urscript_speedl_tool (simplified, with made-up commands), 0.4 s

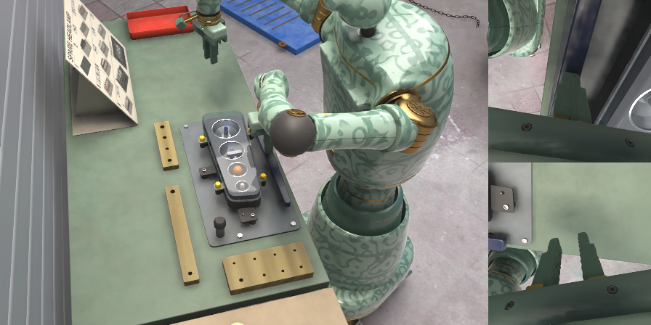R -95 910 1313, 0 100 0, -59 0 81, 22. L 72 1024 1045, 0 100 -1, -97 0 -24, 0. Base. Camera 1083, 0 72 69, 100 0 0

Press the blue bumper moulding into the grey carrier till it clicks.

right: speedl(in_tool([0.000, 0.000, 0.000, 0.00, 0.00, 0.00]), a=5)
right: rq_move(203)
left: speedl(in_tool([0.000, 0.000, 0.007, 0.00, -0.01, 0.00]), a=5)
left: rq_move(255)
set_base([0.000, 0.000, 0.000])
